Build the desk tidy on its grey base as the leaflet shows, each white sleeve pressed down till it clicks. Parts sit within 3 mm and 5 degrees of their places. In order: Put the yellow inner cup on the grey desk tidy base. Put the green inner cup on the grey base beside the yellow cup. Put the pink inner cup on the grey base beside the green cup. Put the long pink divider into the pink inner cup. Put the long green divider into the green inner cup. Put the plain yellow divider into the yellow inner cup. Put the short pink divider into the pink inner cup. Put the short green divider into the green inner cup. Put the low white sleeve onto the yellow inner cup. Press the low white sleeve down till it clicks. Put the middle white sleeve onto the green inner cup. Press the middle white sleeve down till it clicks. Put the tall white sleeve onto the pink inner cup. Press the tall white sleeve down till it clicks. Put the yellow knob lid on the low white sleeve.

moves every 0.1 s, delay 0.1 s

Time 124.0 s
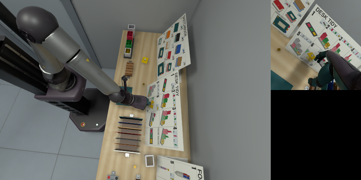C570 R505685293500600501600500498063t515508624i523586625m506586625r490540566l478540559e427568323

R512493428499498500500
R512493428499498500500
R512493429e524520469
R512493429500498500500
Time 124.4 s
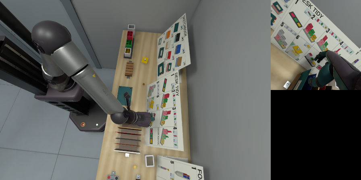C570 R509683270500600501600500500063t515508624i523586625m506586625r490540566l478540559e435573316

R512493428
R512493429500498499500
R512493429
R512494429500498499500
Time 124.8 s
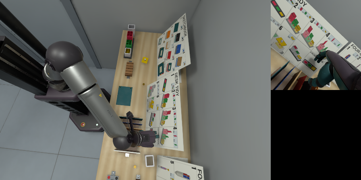C570 R513681247499600501600501502063t515508624i523586625m506586625r490540566l478540559e443581305

R511500430
R511509433500499500500e515544452
R510525443500499500500
R508539455
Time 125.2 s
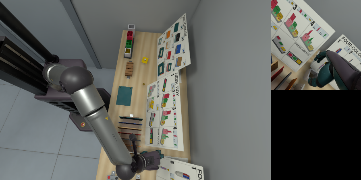C570 R517682224499600501600501504063t515508624i523586625m506586625r490540566l478540559e449593291

R505545471
R502541485
R500528494499500499500
R499515499
